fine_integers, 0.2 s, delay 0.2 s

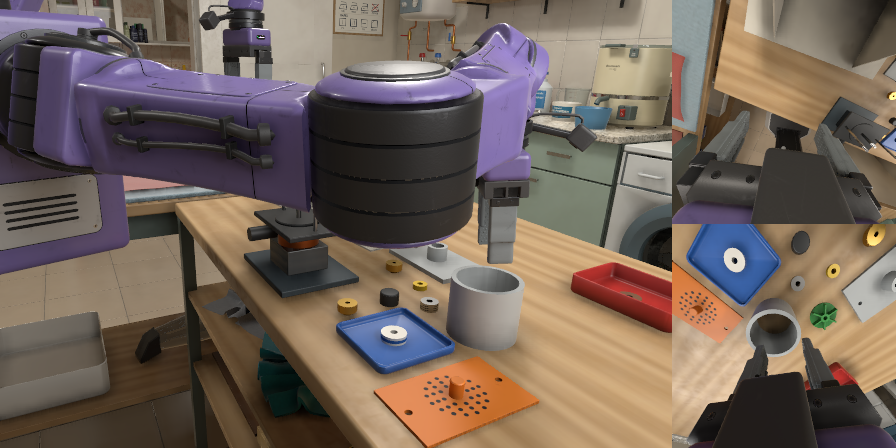R 479 -418 118, 9 -4 -100, 73 68 4, 50. L 490 145 259, 0 0 -100, 0 -100 0, 94. Base. Camera -65 -711 328, 65 70 -31, 74 -68 2
47929,-41751,11756,12238,27903,23,5048,49033,14501,25880,-31413,0,19,9400,0,0,0

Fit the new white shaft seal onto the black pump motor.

36799,-36634,8202,15417,27408,-47,5048,49041,14508,25874,-31412,0,-3,9400,3,4,-2
